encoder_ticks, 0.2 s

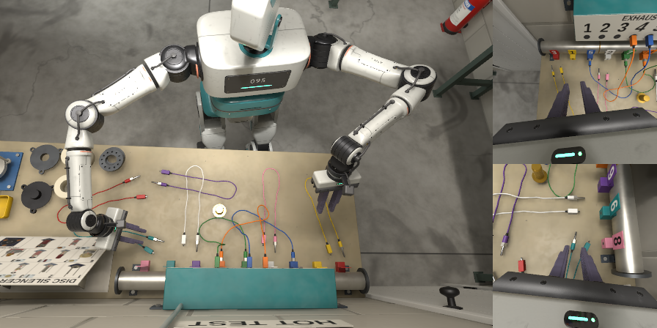R joints 79 67 -94 63 119 -69 -83, 515 -458 84, 16 40 -90, 94 -34 1, 29. L joints 118 40 -109 105 88 -73 64, 546 170 281, 43 -1 -90, -2 -100 0, 29. Torso joints 356. Base. Camera 657 -198 1214, -30 14 -94, 17 98 9
2948,2813,977,2766,3399,1257,1108,29,3394,2500,813,3243,3050,1217,2780,29,356,0,0,2048

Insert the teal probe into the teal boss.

2928,2807,974,2778,3393,1289,1133,29,3394,2500,813,3243,3050,1217,2779,29,356,0,0,2048
